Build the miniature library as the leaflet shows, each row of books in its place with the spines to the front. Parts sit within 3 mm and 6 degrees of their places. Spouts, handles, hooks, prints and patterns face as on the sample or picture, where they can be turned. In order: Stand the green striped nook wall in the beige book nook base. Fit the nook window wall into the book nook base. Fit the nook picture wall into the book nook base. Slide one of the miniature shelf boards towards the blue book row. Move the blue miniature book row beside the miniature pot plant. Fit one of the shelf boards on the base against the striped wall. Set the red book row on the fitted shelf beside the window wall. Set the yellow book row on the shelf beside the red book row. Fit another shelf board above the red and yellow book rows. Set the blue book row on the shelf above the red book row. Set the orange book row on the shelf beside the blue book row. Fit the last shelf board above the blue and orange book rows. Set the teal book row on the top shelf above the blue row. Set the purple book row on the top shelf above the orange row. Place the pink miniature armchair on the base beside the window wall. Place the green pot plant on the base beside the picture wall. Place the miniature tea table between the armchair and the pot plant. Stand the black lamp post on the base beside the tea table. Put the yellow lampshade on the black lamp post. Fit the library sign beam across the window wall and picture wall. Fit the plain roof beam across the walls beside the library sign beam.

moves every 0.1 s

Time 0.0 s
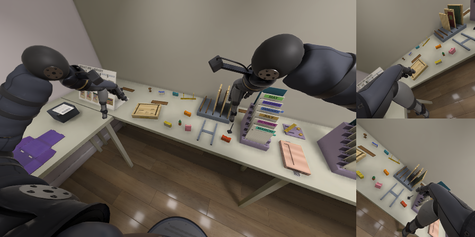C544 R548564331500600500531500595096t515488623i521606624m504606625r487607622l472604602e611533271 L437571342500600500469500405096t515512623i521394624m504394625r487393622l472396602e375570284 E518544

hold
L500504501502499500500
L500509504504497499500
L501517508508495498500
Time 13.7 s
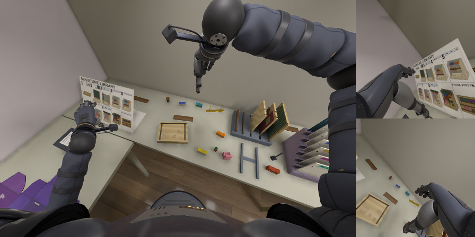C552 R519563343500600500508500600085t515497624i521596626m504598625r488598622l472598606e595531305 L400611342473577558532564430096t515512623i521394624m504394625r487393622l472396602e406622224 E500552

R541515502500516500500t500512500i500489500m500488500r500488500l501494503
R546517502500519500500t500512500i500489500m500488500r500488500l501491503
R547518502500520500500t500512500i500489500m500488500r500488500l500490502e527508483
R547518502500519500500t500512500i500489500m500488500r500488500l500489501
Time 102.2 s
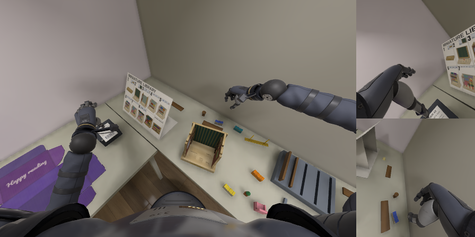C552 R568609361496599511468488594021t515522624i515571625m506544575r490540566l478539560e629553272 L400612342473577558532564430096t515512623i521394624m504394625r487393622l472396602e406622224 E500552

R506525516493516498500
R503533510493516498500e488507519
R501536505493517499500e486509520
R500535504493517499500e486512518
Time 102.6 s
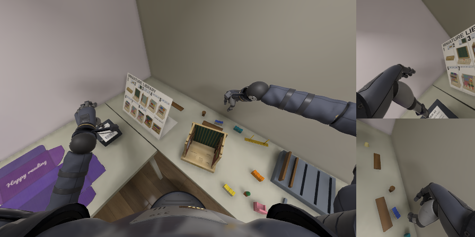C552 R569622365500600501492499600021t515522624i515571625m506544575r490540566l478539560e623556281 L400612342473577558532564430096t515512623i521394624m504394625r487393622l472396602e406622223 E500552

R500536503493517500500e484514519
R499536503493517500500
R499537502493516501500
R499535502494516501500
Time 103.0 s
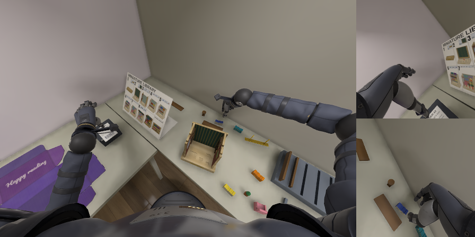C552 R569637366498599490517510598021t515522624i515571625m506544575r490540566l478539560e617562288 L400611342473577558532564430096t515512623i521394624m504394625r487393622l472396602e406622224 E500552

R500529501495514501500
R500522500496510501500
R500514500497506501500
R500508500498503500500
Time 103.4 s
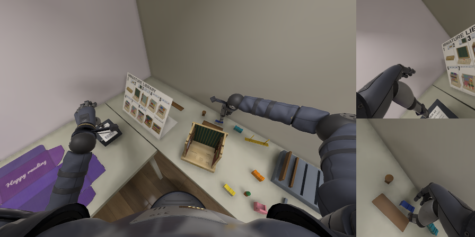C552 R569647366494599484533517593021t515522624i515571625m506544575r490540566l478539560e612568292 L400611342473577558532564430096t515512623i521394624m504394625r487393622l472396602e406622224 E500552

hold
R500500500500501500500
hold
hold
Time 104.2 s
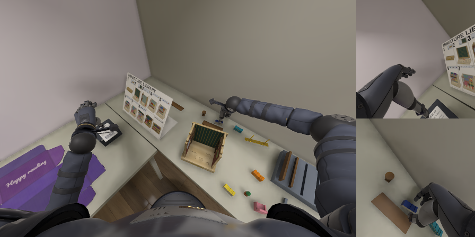C552 R569653367494598483534518592021t515522624i515571625m506544575r490540566l478539560e610570293 L400611342473577558532564430096t515512623i521394624m504394625r487393622l472396602e406622224 E500552

R500518500
R500515500
R500508500
hold
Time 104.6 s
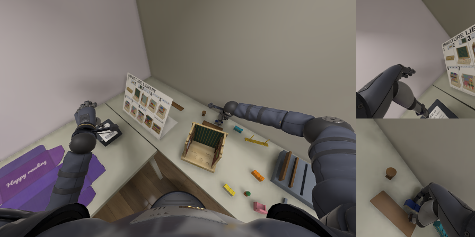C552 R569660367494599484533517593021t515522624i515571625m506544575r490540566l478539560e608573293 L400612342473577558532564430096t515512623i521394624m504394625r487393622l472396602e406622224 E500552

hold
Rt500504500i500496500
R500500500t500505500i500495500
Rt500505500i500495500
Rt500504500i500495500
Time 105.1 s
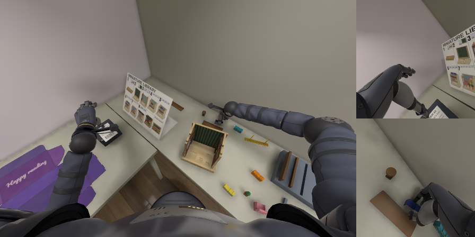C552 R569660367494599484534517593014t515526624i515567626m506544575r490540566l478539560e608573293 L400612342473577558532564430096t515512623i521394624m504394625r487393622l472396602e406622224 E500552

Rt500504500i500495500
Rt500504500i500494500
Rt499504500i500494500
Rt500499500i500498500
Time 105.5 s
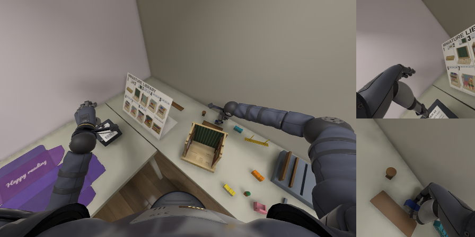C552 R569660367494599484533517593008t515530625i515562626m506544575r490540566l478539560e608573293 L400612342473577558532564430096t515512623i521394624m504394625r487393622l472396602e406622224 E500552

Rt500504499i501495498m500500499l501500499
Rt501507498i501493497m500500497r500500497l501500497
Rt501508498i501494498
Rt501509498i501494498m500500497r500500497l501500497
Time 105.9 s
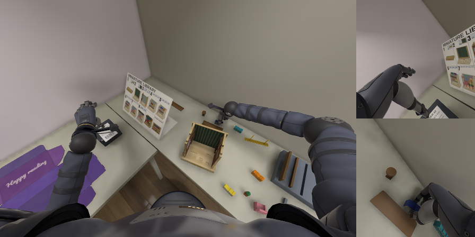C552 R569660367494599484533517593007t515530624i516560625m506544572r490540563l479539557e608573293 L400612342473577558532564430096t515512623i521394624m504394625r487393622l472396602e406622223 E500552

Rm500500497r500500497l501500497
Rt501508498i501493498m500500497
Rt501507498m500500497r500500497l500500498
R500498500
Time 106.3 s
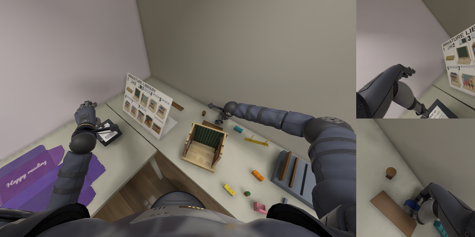C552 R569660367494599484533517593007t515531624i516561625m506544569r491540560l479539555e608573293 L400612342473577558532564430096t515512623i521394624m504394625r487393622l472396602e406622224 E500552

R500490499500499500500m500500497r499501498l500501498
R501482496500496500500
R503483490500491500500m500500497l500501499
R505488484500486500500
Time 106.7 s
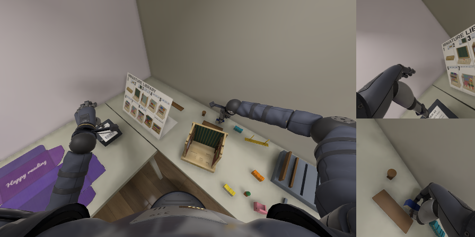C552 R570654365495599484527517595007t515531624i516561625m506544566r490540558l479540553e612570291 L400612342473577558532564430096t515512623i521394624m504394625r487393622l472396602e406622223 E500552

R505492480500482500500r500502499l500501499
R505493479500481500500e518488484
R506493479500481500500
R506493479500481500500
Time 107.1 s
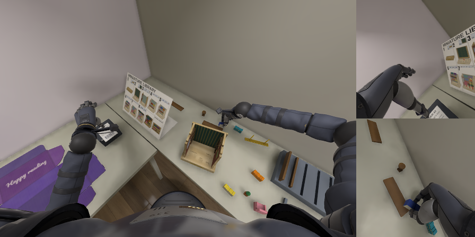C552 R572651356500599483501517599007t515531624i516561625m506544565r490542557l478541552e620565284 L400612342473577558532564430096t515512623i521394624m504394625r487393622l472396602e406622223 E500552

R506495478500481500500
R506496478500481500500
R505496478500481501500
R505497478500481501500
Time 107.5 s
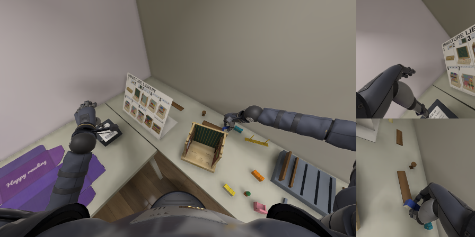C552 R574649347505599485473516595007t515531624i516561625m506544565r490542557l478541552e626562276 L400612342473577558532564430096t515512623i521394624m504394625r487393622l472396602e406622224 E500552

R505498478500482500500
R505499478500482500500
R505500478500481500500
R505500477500481500500
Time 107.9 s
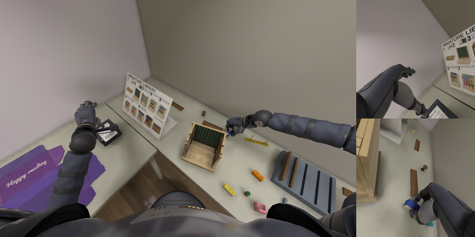C552 R577648337509599487448516584007t515531624i516561625m506544565r490542557l478541552e630560268 L400612342473577558532564430096t515512623i521394624m504394625r487393622l472396602e406622224 E500552

R504500477500481500500
R503501477500481500500
R502502477499481500500
R502502477499481500500e504495491
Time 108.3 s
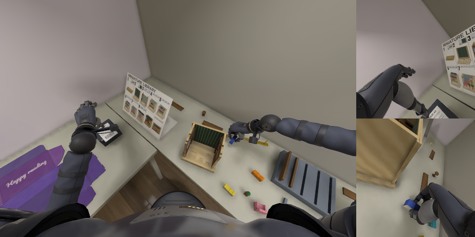C552 R578649327512599490427516566007t515531624i516561625m506544565r490542557l478541552e633558262 L400612342473577558532564430096t515512623i521394624m504394625r487393622l472396602e406622224 E500552

R501502477500480501500
R501502477500480501500
R501503476500481500500
R501503477500481500500
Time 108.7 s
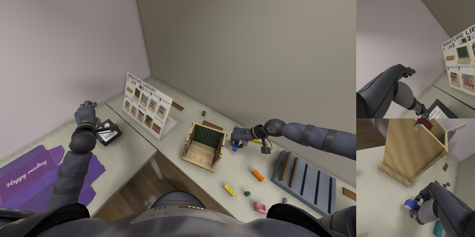C552 R579650317514599494411515542007t515531624i516561625m506544565r490542557l478541552e634557258 L400612342473577558532564430096t515512623i521394624m504394625r487393622l472396602e406622224 E500552

R500503477500481500500
R500502477500481500500
R500502477500481500500
R500502477500481500500
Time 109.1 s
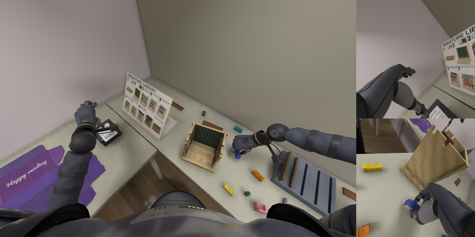C552 R579651307515599498402515515007t515531624i516561625m506544565r490542557l478541552e635557254 L400612342473577558532564430096t515512623i521394624m504394625r487393622l472396602e406622224 E500552

R500503477499481500500
R499503477499481500500
R499503477500481500500
R500503477500481501500
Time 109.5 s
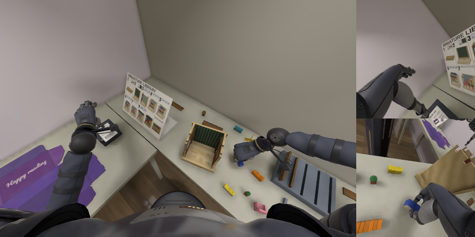C552 R579652298515599502402515487007t515531624i516561625m506544565r490542557l478541552e636557252 L400612342473577558532564430096t515512623i521394624m504394625r487393622l472396602e406622224 E500552

R500503476499481501500
R499503477499482500500
R499503477500482500500
R499503478500482500500
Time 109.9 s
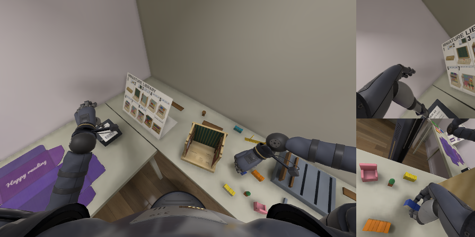C552 R578653288513599506409514460007t515531624i516561625m506544565r490542557l478541552e636557250 L400611342473577558532564430096t515512623i521394624m504394625r487393622l472396602e406622224 E500552

R499502481499484500500
R499502485499487500500
R500501490500492500500e500498501
R500501495500496500500e500497502
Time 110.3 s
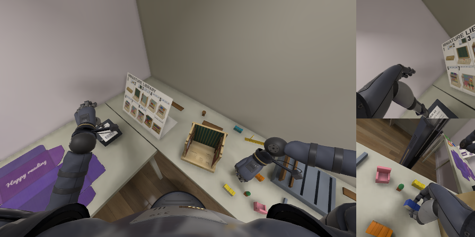C552 R578654281512599508419514444007t515531624i516561625m506544565r490542557l478541552e636557250 L400611342473577558532564430096t515512623i521394624m504394625r487393622l472396602e406622224 E500552

R500500498
hold
hold
hold
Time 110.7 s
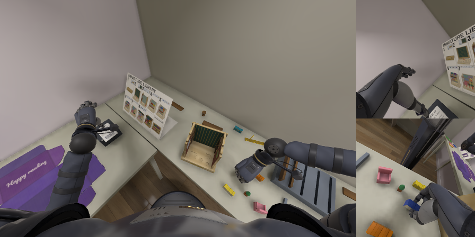C552 R578654280511599508419514443007t515531624i516561625m506544565r490542557l478541552e636557251 L400612342473577558532564430096t515512623i521394624m504394625r487393622l472396602e406622223 E500552

R501507500499499501500
R501513500
R501514500499499501500
R501510501
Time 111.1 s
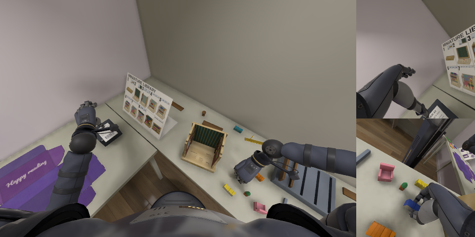C552 R578659280510599506420512441007t515531624i516561625m506544565r490542557l478541552e635559253 L400612342473577558532564430096t515512623i521394624m504394625r487393622l472396602e406622223 E500552

R500506500
hold
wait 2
Rt501505499i501495499
Rt500502500i500498500
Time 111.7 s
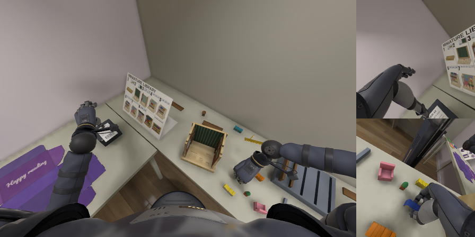C552 R578660280510599507420512441008t515530624i516562626m506544565r490542557l478541552e635559254 L400612342473577558532564430096t515512623i521394624m504394625r487393622l472396602e406622224 E500552

Rt500499500i500501500
Rt500498500i500502500
Rt500497500i500503500
Rt500496500i500504500
Ri499505500m500499503r500499504l500499503
Rm500498504
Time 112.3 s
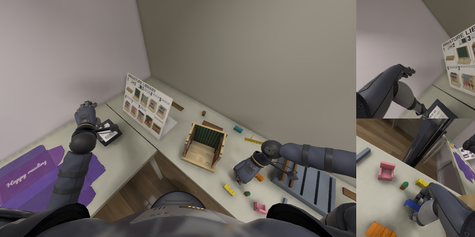C552 R578660280510599507420512441013t515527624i516565626m506544565r490542557l478541552e635559254 L400612342473577558532564430096t515512623i521394624m504394625r487393622l472396602e406622223 E500552

Rm500500507
Ri500501500r500500502l501498503
R500498500r500500502l501498503
R500491500m500500502r500500502l501499503
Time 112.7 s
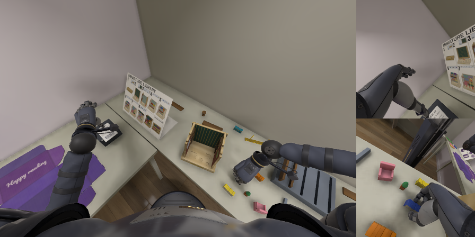C552 R578660280510599507420512441016t515525624i515569626m506544572r490541562l479538557e635559254 L400612342473577558532564430096t515512623i521394624m504394625r487393622l472396602e406622223 E500552

R500483500m500500502r500500502
R500478500r500500502
R500477499l500500501
R500482500r500499501
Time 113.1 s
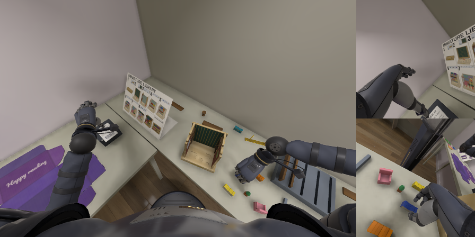C552 R578651281510599507420512441016t515525624i515569626m506543574r490541565l479538559e637556249 L400612342473577558532564430096t515512623i521394624m504394625r487393622l472396602e406622224 E500552

R500490500r500499501l500501501
R500496501r500499501
hold
R500500500
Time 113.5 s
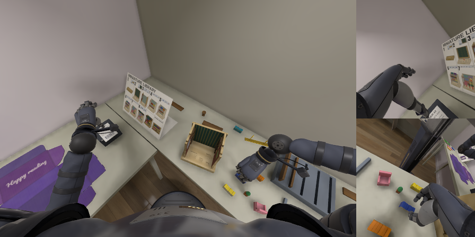C552 R578649281510599507420512441016t515525624i515569626m506543574r490540566l479539560e637555248 L400612342473577558532564430096t515512623i521394624m504394625r487393622l472396602e406622224 E500552

hold
Rt500499500
Rt500496501i500505501
Rt499485502i499517501
Rt500473501i500528500
Rt500469498i500528498
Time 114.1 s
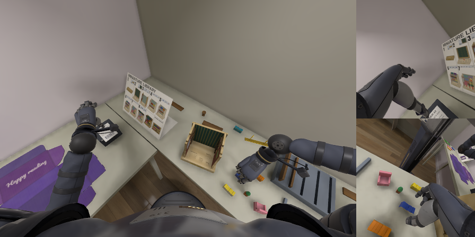C552 R578649280510599507420512441039t515511626i514586627m506544574r490540566l479539560e637555248 L400612342473577558532564430096t515512623i521394624m504394625r487393622l472396602e406622223 E500552

Rt501477497i501519497
Rt500488497
hold
hold
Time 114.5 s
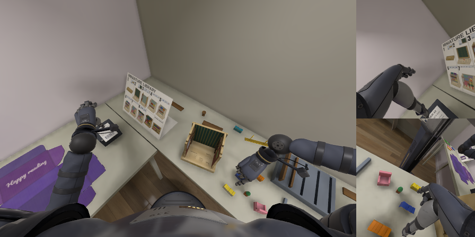C552 R578649280510599507420512441071t515488623i515604624m506544574r490540566l479539560e637555248 L400612342473577558532564430096t515512623i521394624m504394625r487393622l472396602e406622224 E500552

R500499501t500502500i500499500
R500499507500503500500t500514501i500491501
R500498514499508500500t500516500i499488501
R499498521498513499500t500515494i500492499
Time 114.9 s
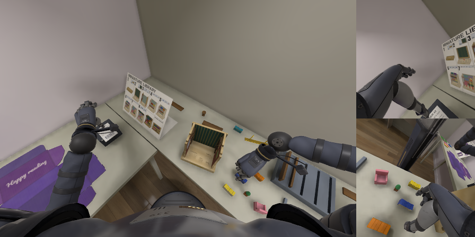C552 R578648285511599505416511448050t515502623i515592627m506544574r490540566l479539560e637556249 L400612342473577558532564430096t515512623i521394624m504394625r487393622l472396602e406622224 E500552

R499497525497516499500t500513486i500496498
R499497525497518500500t501511485i500493489
R500498522497519500500t500505491i501488482
R500498519497519500500t500502497i501492490
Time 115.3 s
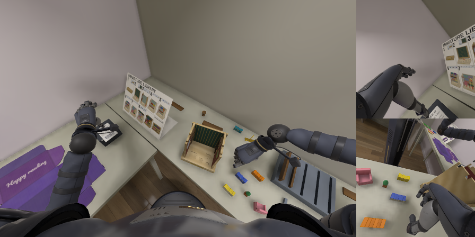C552 R578647294512599497405510472032t516514609i516579612m506544574r490540566l479539560e636556253 L400612342473577558532564430096t515512623i521394624m504394625r487393622l472396602e406622223 E500552

R500498519497519500500t500505497i500500504m500500499r500501499l500500499
R499498519497519500500t500502498i500499496m500500501r500501500l500499500
R499498520497519500500t500500501i500498496m499500500l500499500e499498506
R500497520497519500500t500498500i500502496m500500501r500500501l500500501e499496506
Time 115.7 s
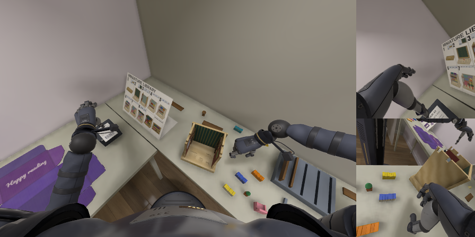C552 R578646303509599489400509500029t516516608i516578610m506543574r490541566l479539559e635556255 L400612342473577558532564430096t515512623i521394624m504394625r487393622l472396602e406622224 E500552

R500497520497519501500i500500497
R499498519498519501500t500500499i500499497
R499498519498519501500
R499497519498519502500
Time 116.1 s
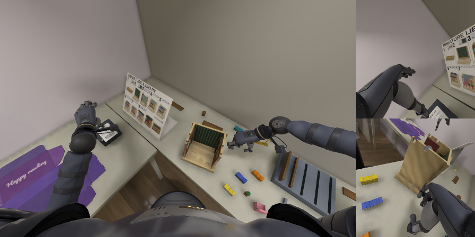C552 R577645311504598483404508528030t516516607i516578608m506543574r490541566l478539560e635556257 L400612342473577558532564430096t515512623i521394624m504394625r487393622l472396602e406622224 E500552

R499498519497519502500
R498498519497519502500
R497497519498519502500
R498497518498519502500
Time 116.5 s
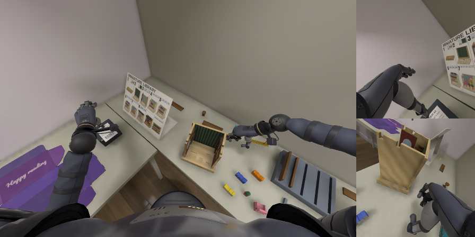C552 R576644319495598479416507553030t516516607i516578608m506543574r490541566l478539560e634557259 L400612342473577558532564430096t515512623i521394624m504394625r487393622l472396602e406622223 E500552

R497497518499519502500
R496497518499519503500
R494497517499519503500
R493498516499519503500
